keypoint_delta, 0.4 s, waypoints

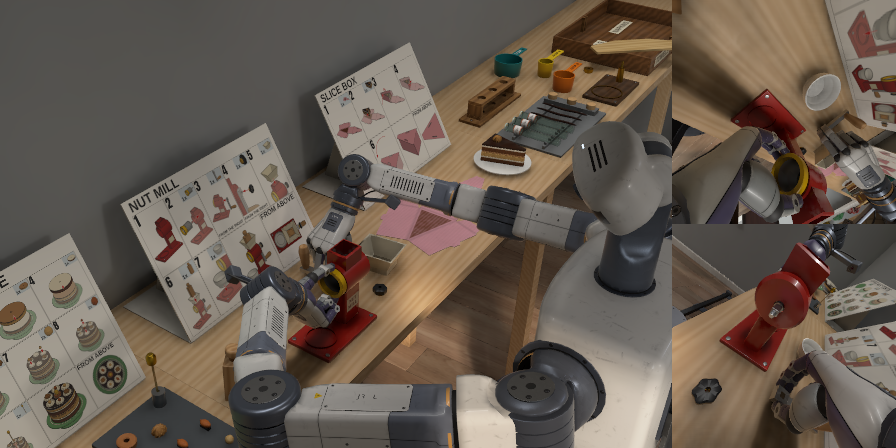R 5 1076 1451, 1 100 -2, -59 -1 -81, 16, tips 15 33 123, 22 65 125, 6 64 125, -10 40 58, -21 40 53. L -5 983 1295, 58 1 81, 0 -100 1, 54, tips 15 -12 124, 24 -80 125, 6 -81 125, -10 -43 56, -22 -42 51. Base. Camera 1956, 0 55 84, 100 -1 0

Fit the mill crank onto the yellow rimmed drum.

R502426541525485407532482441t503532485i498482494m499484492r500501498l500501499 L501499501527527481474477518t502468493i498516497m500516496r500500500l501500501 B500500500
